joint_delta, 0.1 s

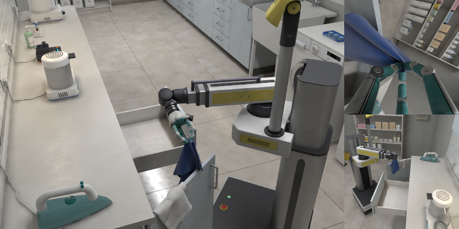R joints -31 23 23 60 -109 -91, 291 383 977, -71 53 -47, -28 41 87, 7, tips 0 -8 146, 11 7 147, -10 8 147. Torso joints 613. Camera -251 1560 1963, 39 -74 -55, -90 -44 -3

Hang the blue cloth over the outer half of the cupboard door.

R451491491506494509493t500507496i491493494m510493494
